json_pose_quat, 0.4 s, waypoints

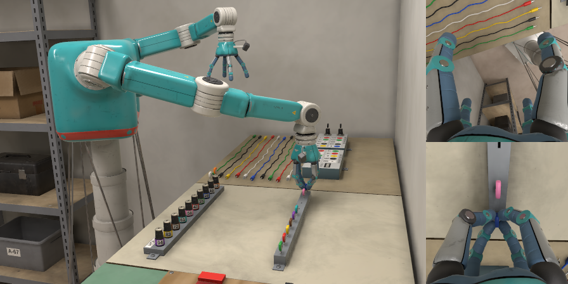R 609 -337 49, 0 -1 -100, -34 94 -1, 9, tips 0 -12 122, 11 0 123, 0 11 123, -11 0 122. L 459 108 341, 0 0 -100, 0 -100 0, 126, tips 0 73 123, 73 0 123, 0 -73 123, -73 0 123. Base. Camera 185 -1582 498, 12 97 -23, 99 -13 -5
{"right": {"position": [0.609, -0.337, 0.049], "rotation": [0.000, 0.170, -0.985, 0.004], "gripper": 0.009, "thumb": [0.000, -0.012, 0.122], "index": [0.011, 0.000, 0.123], "middle": [0.000, 0.011, 0.123], "ring": [-0.011, 0.000, 0.122]}, "left": {"position": [0.459, 0.108, 0.341], "rotation": [0.000, -1.000, 0.000, 0.001], "gripper": 0.126, "thumb": [0.000, 0.073, 0.123], "index": [0.073, 0.000, 0.123], "middle": [0.000, -0.073, 0.123], "ring": [-0.073, 0.000, 0.123]}, "base": [0.000, 0.000, 0.000]}

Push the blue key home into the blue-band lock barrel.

{"right": {"position": [0.607, -0.337, 0.068], "rotation": [0.001, 0.171, -0.985, 0.004], "gripper": 0.000, "thumb": [0.000, -0.002, 0.117], "index": [-0.003, 0.000, 0.115], "middle": [0.000, -0.002, 0.115], "ring": [0.001, 0.000, 0.115]}, "left": {"rotation": [0.000, -1.000, 0.000, 0.000]}, "base": [0.000, 0.000, -0.001]}
